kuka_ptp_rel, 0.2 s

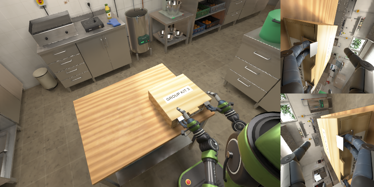R joints -32 -33 115 -131 -44 -49, 451 -140 153, 94 1 -34, -34 7 -94, 90, tips 0 -54 146, 12 54 147, -12 53 147. L joints -43 -30 113 -121 -52 -61, 448 102 153, 94 1 -34, 34 7 94, 91, tips 0 54 146, 12 -54 147, -12 -54 147. Torso joints 692. Base. Camera 120 471 952, 61 -22 -76, -46 -88 -11

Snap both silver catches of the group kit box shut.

R: PTP_REL {A1 0.67, A2 0.34, A3 0.03, A4 -0.26, A5 0.75, A6 0.24}
R: GRIP(88.5)
R: SET_index({index_x 0.0, index_y -1.2, index_z -0.1})
L: PTP_REL {A1 0.70, A2 0.41, A3 -0.10, A4 -0.14, A5 0.76, A6 0.11}
L: GRIP(89.2)
